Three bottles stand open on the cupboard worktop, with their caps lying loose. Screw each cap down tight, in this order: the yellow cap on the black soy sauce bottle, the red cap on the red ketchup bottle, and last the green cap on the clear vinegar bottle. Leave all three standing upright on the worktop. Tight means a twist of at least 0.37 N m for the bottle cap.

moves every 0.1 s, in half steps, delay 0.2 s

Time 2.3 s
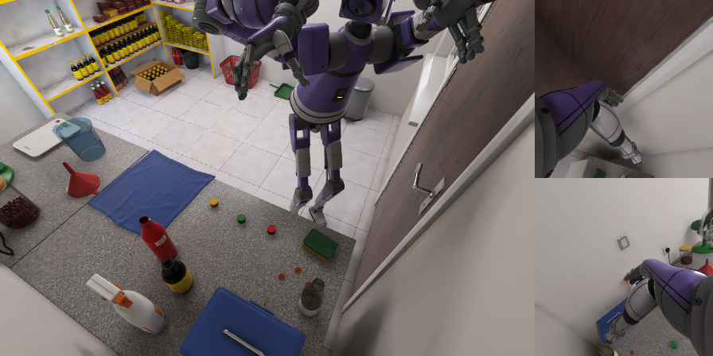C549 R503560362522555419404498473096t515488623i521606624m504606625r487607622e461557452 L585545378474541413405471515096t515512623i521394624m504394625r487393622e639536449

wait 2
R504504497498498495500
R511508492498496486500
R518512487500494475500e497506496
R524514481498494465500e496506498
R531516480496492455500e494514495
R539518477497490444500e491522491
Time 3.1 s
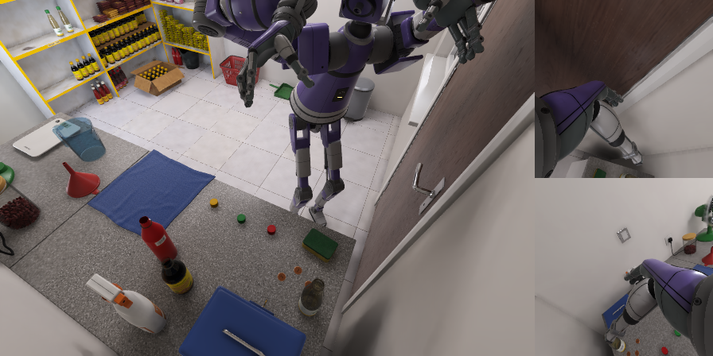C549 R507562359533549419406514469096t515488623i521606624m504606625r487607622e461559451 L585545379474541413405471515096t515512623i521394624m504394625r487393622e639536449

R544516476500490432500e489526490
R547516475501492424500e490530488
R551510475503492413500e490536485
R554502474507494400500e490538485
R551492475511496388500e490540484
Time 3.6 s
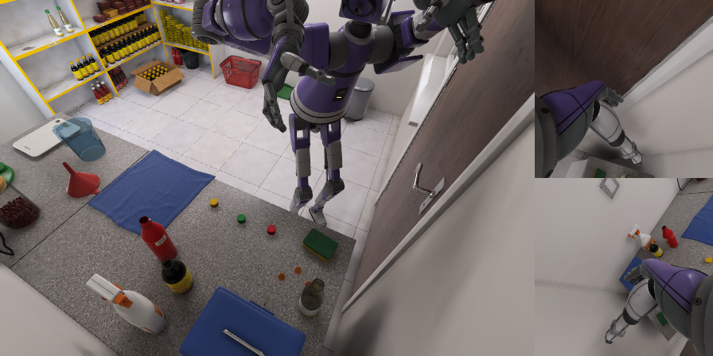C549 R520565353561518423434565463096t515488623i521606624m504606625r487607622e458565448 L585545378474541413405471515096t515512623i521394624m504394625r487393622e639536449

R544484476517498382500e490542484
R537474477521498373500e489550483
R523468474528496368500e492550480
R509462471533496359500e495552479
R489458465538496355500e494558481
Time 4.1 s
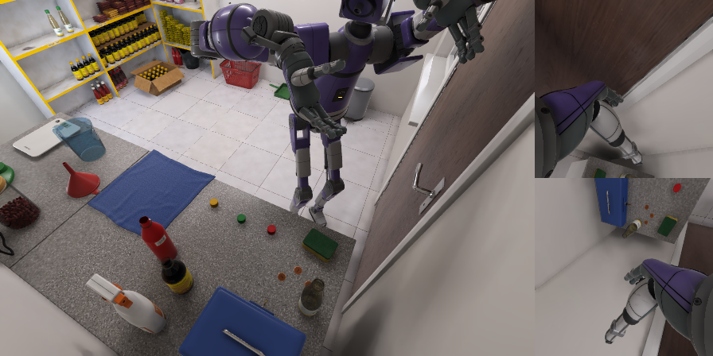C549 R530558346551464422529593477096t515488623i521606624m504606625r487607622e456576444 L585545379474541413405471515096t515512623i521394624m504394625r487393622e639536449

R469462461541494352500e497560480
R448468457541490352500
R428478451541490345500
R412492447539488344500e503554481
R400512445532490348500e508556481
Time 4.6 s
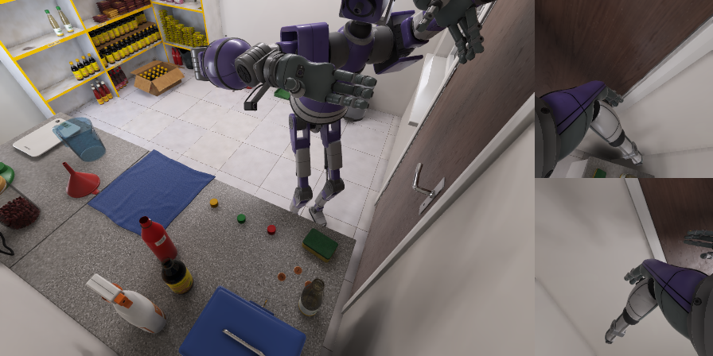C549 R518548335498462407600494501096t515488623i521606624m504606625r487607622e456590439 L585545379474541413405471515096t515512623i521394624m504394625r487393622e639536449

R390532447526490351500e510558481
R381550451520494350500e512552481
R379578455514498356500e514554482
R383594466508506364500e516552483
R387612475503512369500e517550484
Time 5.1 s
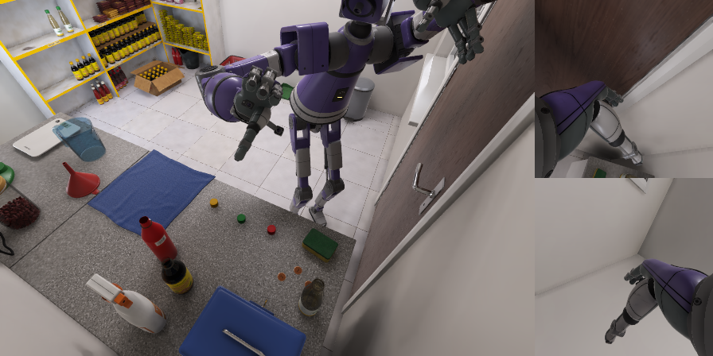C549 R489560322482503402517402494096t515488623i521606624m504606625r487607622e459604434 L585545378474541413405471515096t515512623i521394624m504394625r487393622e639536449

R399624486500520380500e519546485
R412630497495526393500e519544485
R426632508494530404500e521542486
R439632518494534413500e520538488
R452622527493536427500e519532490
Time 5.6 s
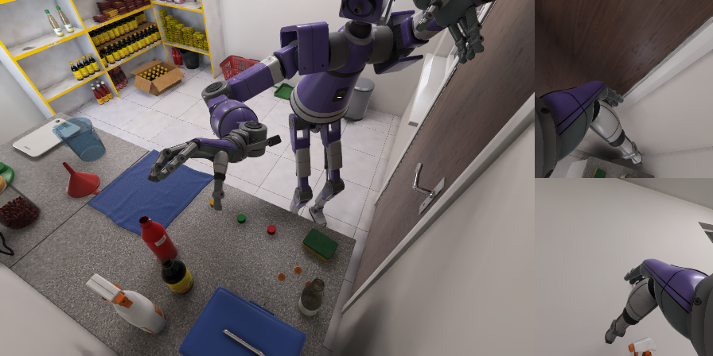C549 R464593319479521405423437503096t515488623i521606624m504606625r487607622e463615431 L585545378474541413405471515096t515512623i521394624m504394625r487393622e639536448

R464616531494536438500e517530489
R473604533496536448500e516528490
R482588534497532458500e516524490
R490574533498528465500e513518493
R494558529500524475500e512514495
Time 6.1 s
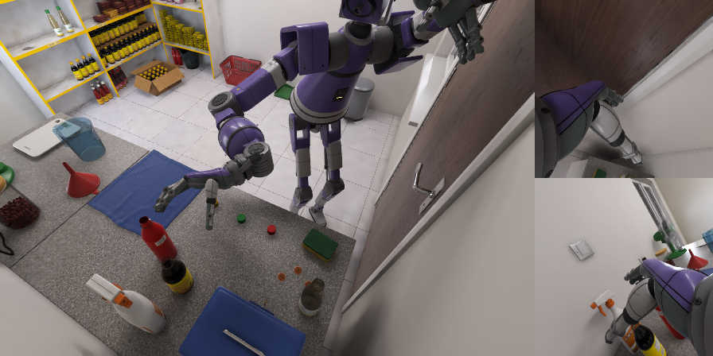C549 R454621327464530412407486533096t515488623i521606624m504606625r487607622e467623429 L585545378474541413405471515096t515512623i521394624m504394625r487393622e639536449

R496542521500518482500e510510494
R498526512499512488500e506506497
R499514506
hold
hold
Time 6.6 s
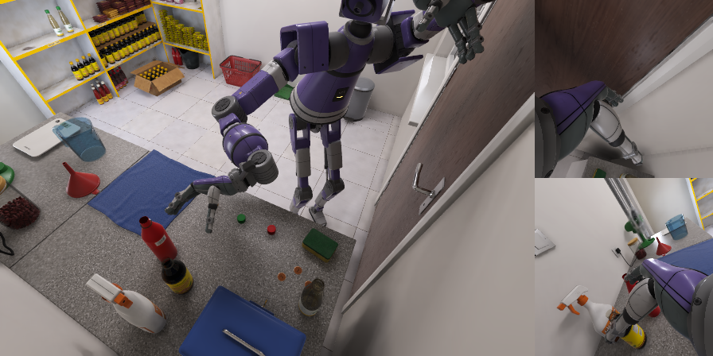C549 R453632333457535417411500546096t515488623i521606624m504606625r487607622e469625428 L585545378474541413405471515096t515512623i521394624m504394625r487393622e639536449

R500500500
R500500500
L498502499
L494506499503502504500
L481516497505506512500
L466530496508510520500e497508492
L450542496512512529500e496508491
L436550501519514537500e494512486
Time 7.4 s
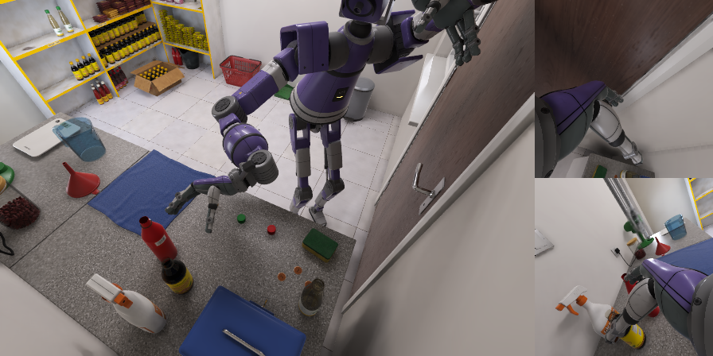C549 R453631333457536417411500546096t515488623i521606624m504606625r487607622e469625428 L582547378469542414408466516096t515512623i521394624m504394625r487393622e639537447

L420556506523516546500e495516479
L410564512529516556500e497522476
L398564523537516567500e496526473
L387560535546512576500e495530470
L377550549554506582500e492532469
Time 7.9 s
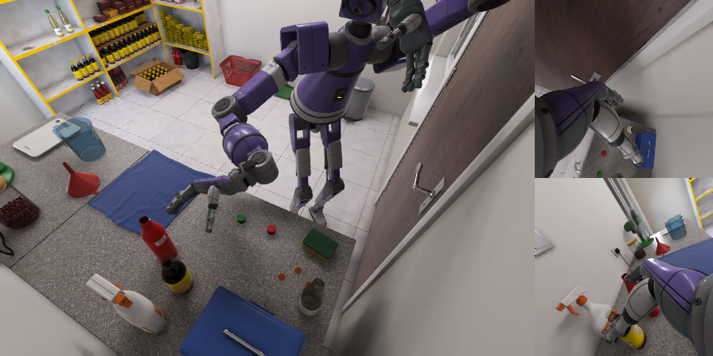C549 R453631333457535417411500546096t515488623i521606624m504606625r487607622e469625428 L562562380443539428431430516096t515512623i521394624m504394625r487393622e638541442

L377534558564502585500e492534469
L378516565575496589500e490538468
L385492564585490592500e491544466
L393472561598484594500e487548464
L406452550607482592500e489552465
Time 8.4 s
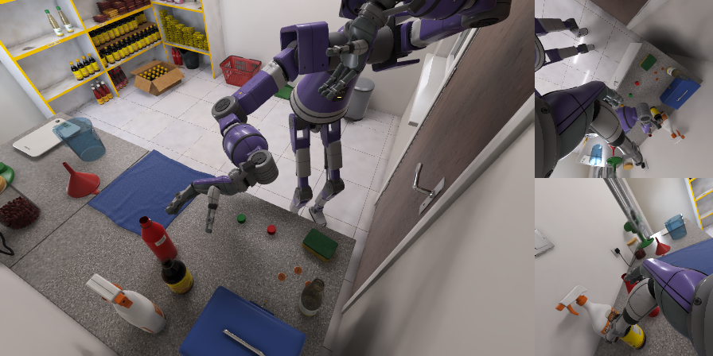C549 R453631333457536417411500546096t515488623i521606624m504606625r487607622e469625428 L530570395419520445499406467096t515512623i521394624m504394625r487393622e635550434

L422436532616478588500e490554468
L442428508624476583500e485558468
L459428483630474579500e483560468
L474434459634474577500e483556473
L490450436634474572500
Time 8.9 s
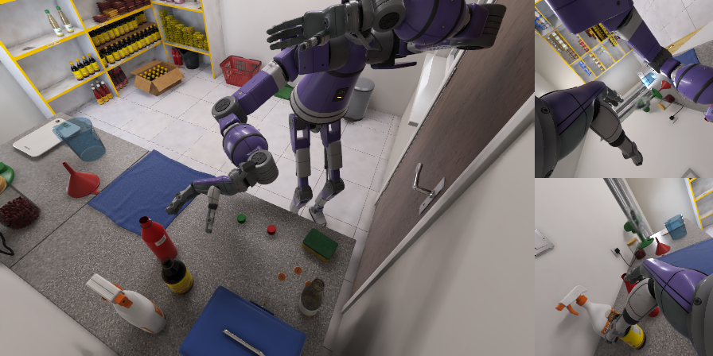C549 R453632333457536417411500546096t515488623i521606624m504606625r487607622e469625428 L509555403419513442558500419096t515512623i521394624m504394625r487393622e631563426

L502474418632474567500
L512500407632472562500e482560479
L518524406628472558500e483552484
L521548412620472551500e480546487
L521566421614472546500e481548490
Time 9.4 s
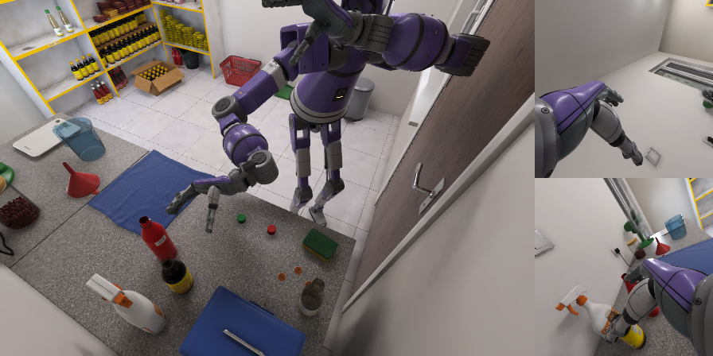C549 R453632333457536417411500546096t515488623i521606624m504606625r487607622e469625428 L508549384420533450538592499096t515512623i521394624m504394625r487393622e626576421

L523584431607470541500e482546491
L521590448598470533500e483540493
L519592463588472526500e484534496
L517590477577474520500e488530498
L514582487564478516500e489524499
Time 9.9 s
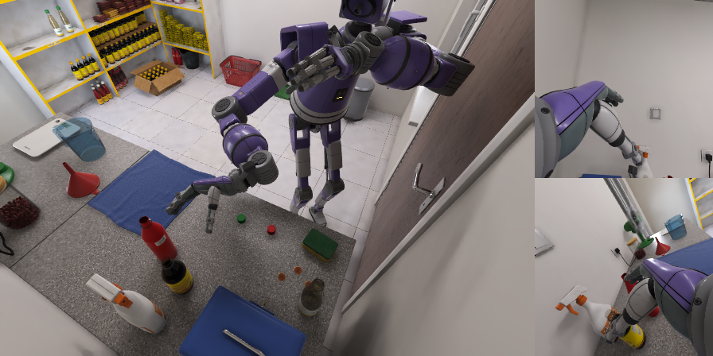C549 R453632333457536417411500546096t515488623i521606624m504606625r487607622e469625428 L513568367416543467496555583096t515512623i521394624m504394625r487393622e622587419

L513574493555480511500e489522499
L509558500544484507500e491514500
L507544504531488505500
L505528503521492502500
L504512502
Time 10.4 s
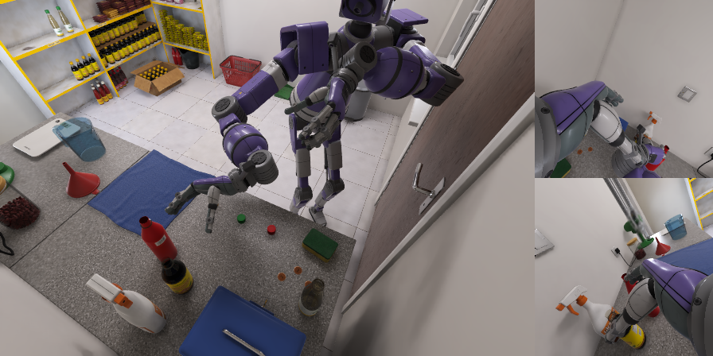C549 R453631333457536417411500546096t515488623i521606624m504606625r487607622e469625428 L516587366416548475476507597096t515512623i521394624m504394625r487393622e620593419

hold
L500500500500500500500
hold
hold
R500508500e510522498 L501508498e492528498
R501524498502500501500e527572501 L502524496502500501500e475586496
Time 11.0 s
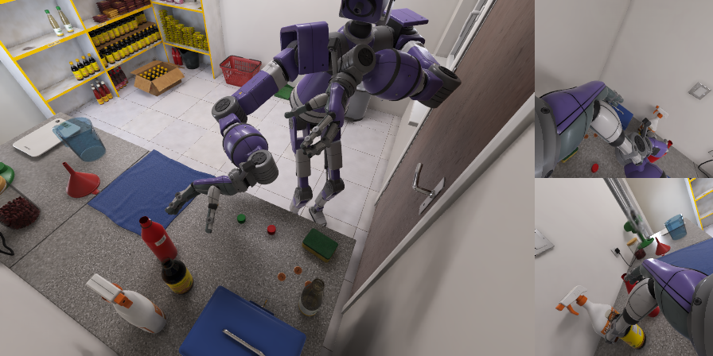C549 R453631333457536417411500546096t515488623i521606624m504606625r487607622e469625428 L517590366416548477473500596096t515512623i521394624m504394625r487393622e619593419

R501546498504500500500e546618499 L500544496e456634497
R500556500e563640497 L499556497e442648503
R499554502e576638497 L497554501e443632509
R499542502e576620493 L499542502e466590505
R499538502497502501500e584610485 L501538503e487558495
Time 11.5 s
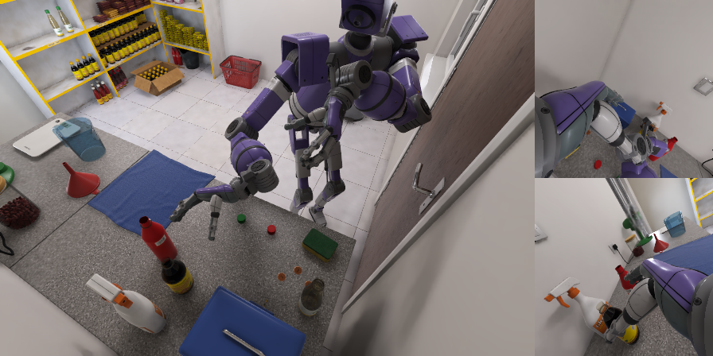C549 R453642332458538418411499545096t515488623i521606624m504606625r487607622e481652428 L517601365416549477473499596096t515512623i521394624m504394625r487393622e609623419

R500524500496502500500e586594477 L501526503e499534488
Re589574472 L498514504498500499500e499520488
R500500500497500501500e565540480 L498500504
hold
hold
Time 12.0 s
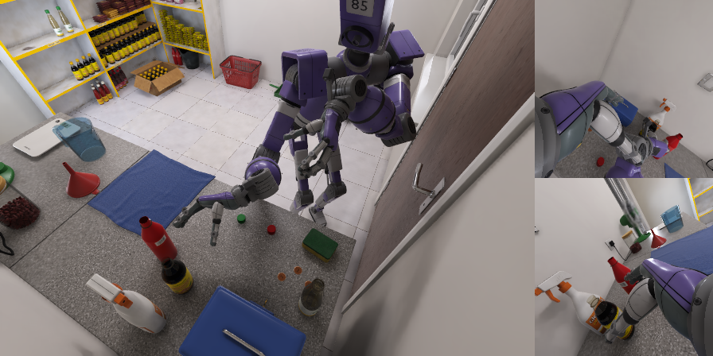C549 R453648333457537417411500546096t515488623i521606624m504606625r487607622e501673423 L517606366416549477473500596096t515512623i521394624m504394625r487393622e607632418

hold
R495518488500502500500t500501500i500499500m500499500r500499500
R488536476499504502500t500506501i500494501m500493500r500493500
R480556460497506501500t500511501i500489501m500488500r500488500
R473564452497506501500t500508501i500493501m500488500r500488500
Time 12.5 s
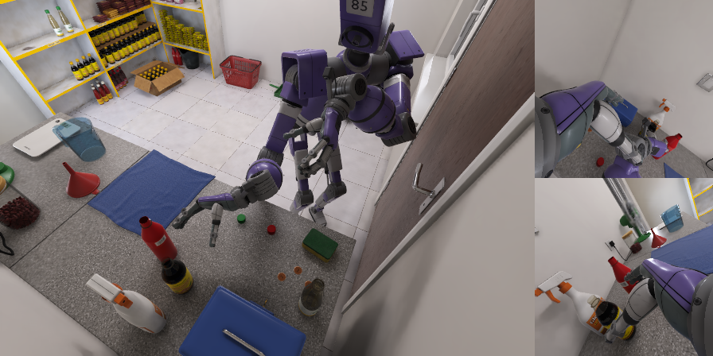C549 R451651330456536418412500547096t515490623i521603625m504604625r488604622e503673422 L517606366416549477473500596096t515512623i521394624m504394625r487393622e607632418

R468562445497506501500t500506500i500495500m500495500r500495500
R467552442t500504501i500498500r500497500
R465542441500502500500t500519501i500489501m500496500r500499500
R464534440t500502500i500499500m500499500
R469524448t500513500i500493501m500496500
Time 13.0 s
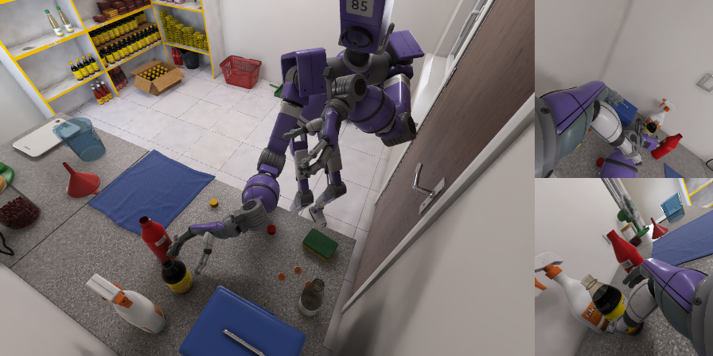C549 R443666316452534419414500551075t515503625i521592626m504594625r488593622e504667413 L517606366416549477473500596096t515512623i521394624m504394625r487393622e607632418

R475518457t500492499i500503499m500501500
R479514467
R483512473i500504499m500501500
R490508484
hold
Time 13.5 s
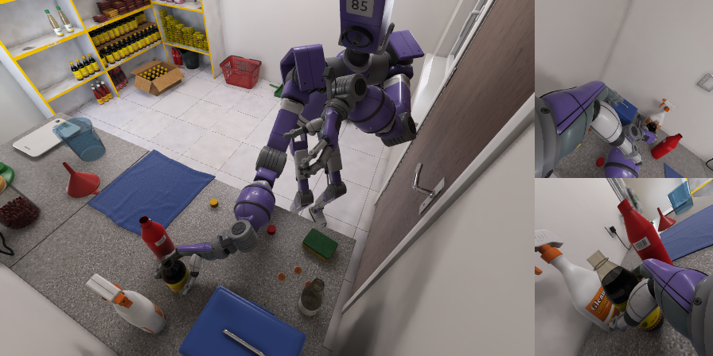C549 R437670306452534419414500551075t515503625i521592625m504592625r488593622e503654402 L517606366416549477473500596096t515512623i521394624m504394625r487393622e607632418

hold
hold
R500500500t500503500i500497500m500497500r500497500
Rt500505500i500495500m500495500r500495500
Ri500494500m500495500r500495500
Rt500505500i500494500m500495500r500495500
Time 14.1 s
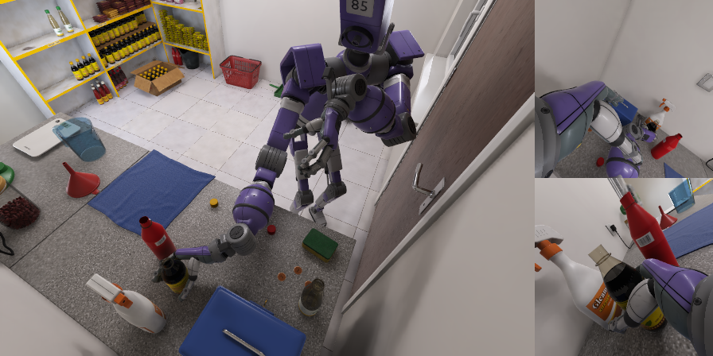C549 R436671305452534419414500551071t515504624i521589625m504590625r488590622e503652401 L517606366416549477473500596096t515512623i521394624m504394625r487393622e607632418

Rt500504500i500495500m500495500r500495500
Rt500504500i500495500m500495500r500495500
Rt500504500i500495500m500495500r500495500
Rt500504500i500495500m500495500r500495500
Rt500504500i500495500m500495500r500495500
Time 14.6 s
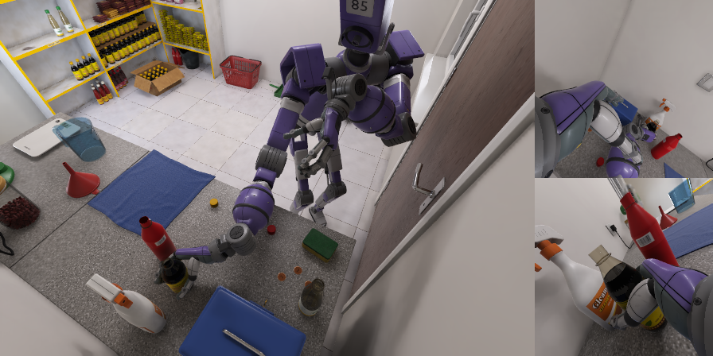C549 R436671305452534419414500551057t515510624i521581625m504582625r488583622e503652401 L517606366416549477473500596096t515512623i521394624m504394625r487393622e607632418

Rt500504500i500495500m500495500r500495500
Rt500504500i500495500m500495500r500495500
Rt500504500i500495500m500495500r500495500
Rt500504500i500501500m500495500r500495500
Rt500504500m500495500r500495500
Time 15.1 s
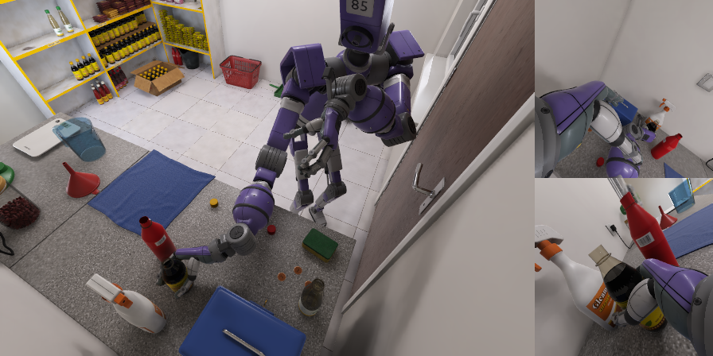C549 R436671305452534419414500551043t515516624i521574625m504574625r488575622e503652401 L517606366416549477473500596096t515512623i521394624m504394625r487393622e607632418

Rt500505500m500495500r500499500
Rt500499500m500495500r500501500
Rm500495500
Rm500495500
Rm500495500
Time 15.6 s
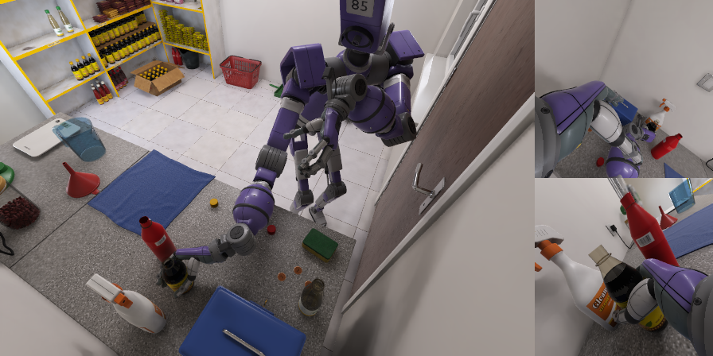C549 R436671305452534419414500551039t515518625i521576625m504567625r488574622e503652401 L517606366416549477473500596096t515512623i521394624m504394625r487393622e607632418

Rm500495500
Rm500495500
Rt500505499i500498500m500499499r500499500
Rt501513498i500494499m500498498r500498499
Rt501515498i500493499m500498498
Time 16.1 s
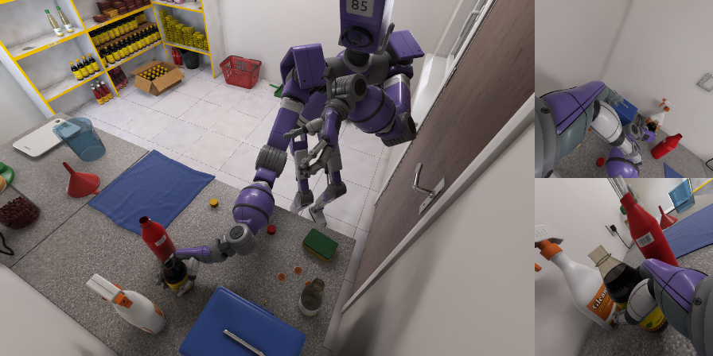C549 R436671305452534419414500551037t515517624i521576625m504561626r488574622e503652401 L517606366416549477473500596096t515512623i521394624m504394625r487393622e607632418

Rm500496498r500498500
Rt500511498i500494499m500493498r500498500
Rr500497500
Rt500510498m500493498r500497499
Rt500510498r500497499
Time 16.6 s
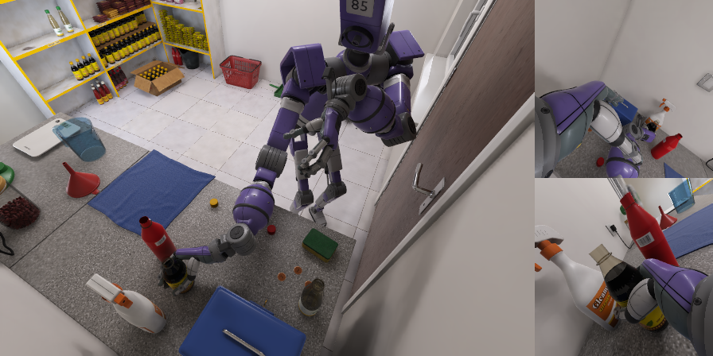C549 R436671305452534419414500551025t516526623i521569624m504561625r488572621e503652401 L517606366416549477473500596096t515512623i521394624m504394625r487393622e607632418

R500498500t500510498i500496500m500493497r500497499
R502484505t500511498
R508468511
R521456525500494500500t501512498i500495499
R539456538500488500500t502514497i500493499r500498500
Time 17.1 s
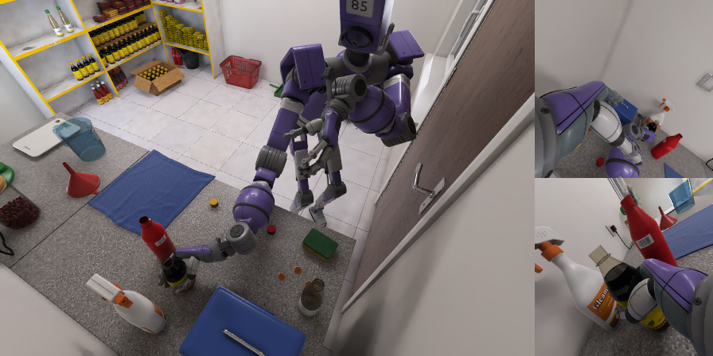C549 R437668306452534419414500551023t514527623i521569624m504559624r488570621e503655403 L517607366416549477473500596096t515512623i521394624m504394625r487393622e607632418

R556466548500478500500t503515497m501493498e490574571
R568474547500468500500r500497500e485568580
R577482547500462500500m501493497e486560583
R578482545500462500500e486548578
R576484544500462500500e482538574
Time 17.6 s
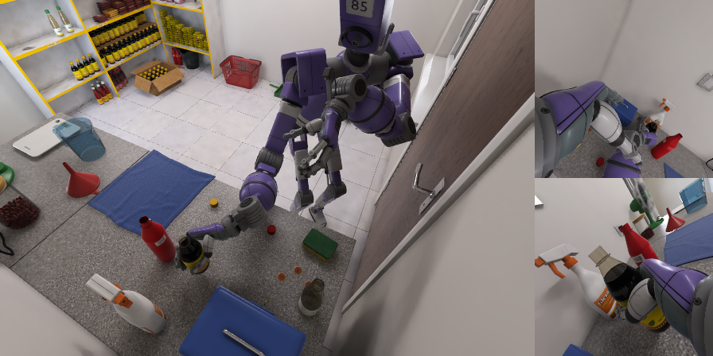C549 R452660317471534411405500531021t515527623i521567624m504559624r487569621e501672421 L517606366416549477473500596096t515512623i521394624m504394625r487393622e607632418

R577486543500460500500m500494498r500497499e478528572
R576488544500460500500e476520571
R579490544500460500500e474514567
R579494544500460500500e472510567
R575494542500462500500e472504562
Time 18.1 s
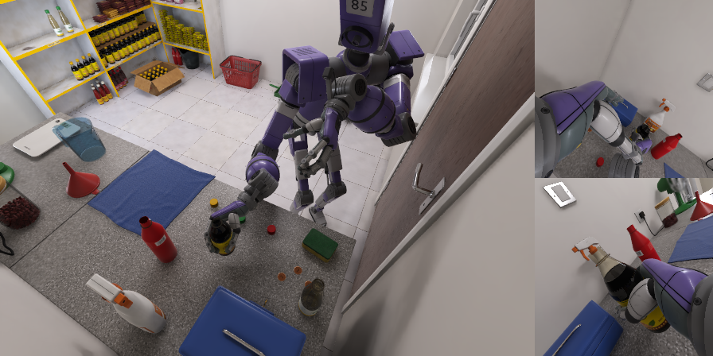C549 R473658328502534406400500497021t515527623i521567624m504558624r487568621e496679439 L517606366416549477473500596096t515512623i521394624m504394625r487393622e607632418

R575498542500462500500e470498561
R577502543500460500500e468494560
R577506543500460500500e469492558
R576506540499460502500e467488555
R574508539499462502500e467482550
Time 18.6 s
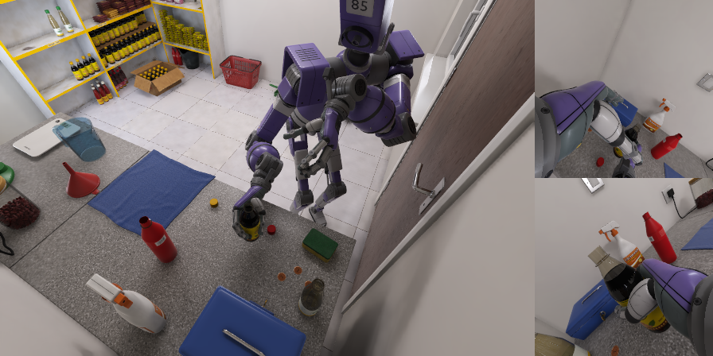C549 R495658339534534412407499464021t515527623i521567624m504558624r487568621e489679455 L517607366416549477473500596096t515512623i521394624m504394625r487393622e607632418

R576510540500460500500e466478548
R576512540498462499500e467476541
R576514540500462500500
R564514533500468500500
R553514528500472500500
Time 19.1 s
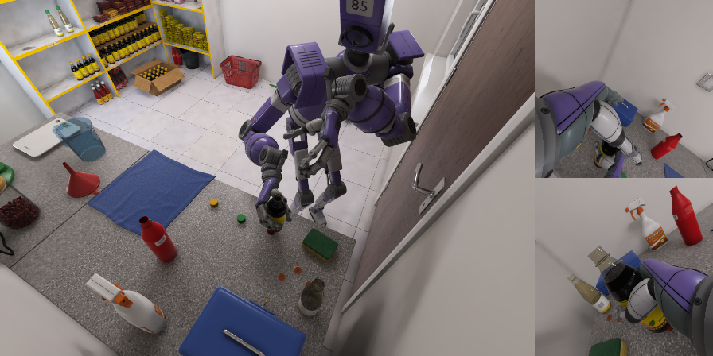C549 R515661350561533428424498435021t515527623i521567624m504558624r487568621e482674467 L517607366416549477473500596096t515512623i521394624m504394625r487393622e607632418

R535516519500482500500
R521520511500488500500
R509524505 L500500500
R502524501
R500522500
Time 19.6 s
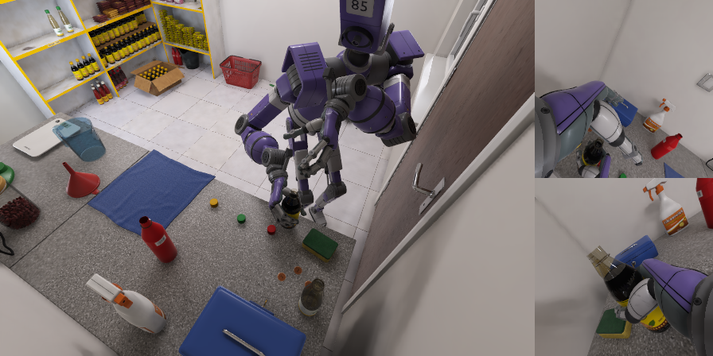C549 R524666355571532438435498424021t515527623i521567624m504558624r487568621e480672471 L517607366416549477473500596096t515512623i521394624m504394625r487393622e607632418

R499522502
R501512503
R499504502502500501500
R500502500
hold
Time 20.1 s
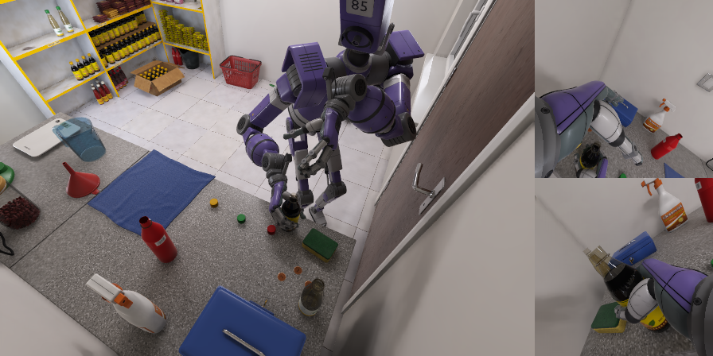C549 R525670355571532438435498424021t515527623i521567624m504558624r487568621e481673472 L517606366416549477473500596096t515512623i521394624m504394625r487393622e607632418

Rt501510498i500496499m500496498
Rt500503500i500499500m500499500r500499500
R499502502t500499500i500501500m500501500r500501500
R497502501t500499500i500501500m500501500r500502500
R497502501t500500499i500502500m500502500r500502500
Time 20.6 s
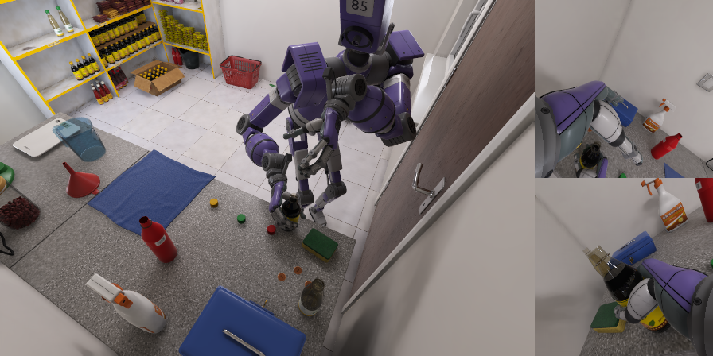C549 R524671355571533438435498424024t515525623i521569624m504559625r487568621e481673472 L517606366416549477473500596096t515512623i521394624m504394625r487393622e607632418

Rt500500499i500502500m500502500r500503500
R499502502t500496500i500506500m500508500r500506500
R499500502t500487501i500514501m500517500r500511500
R499500502t500478502i500521501m500523501r500515501
Rt500479501i500521500m500520501r500518501
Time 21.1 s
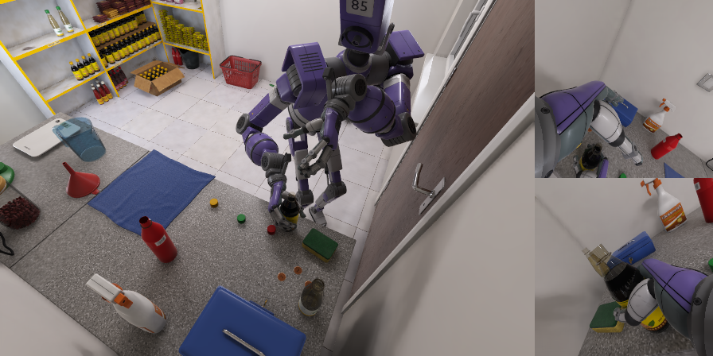C549 R524671356571533438435498424039t515519623i521577625m504568625r487576621e480672473 L517607366416549477473500596096t515512623i521394624m504394625r487393622e607632418

R497500501t500483500i500515500m500520500r500516500
Rt500493500i500506500
R497500501t500498500i500499500
R498500504
R498498504
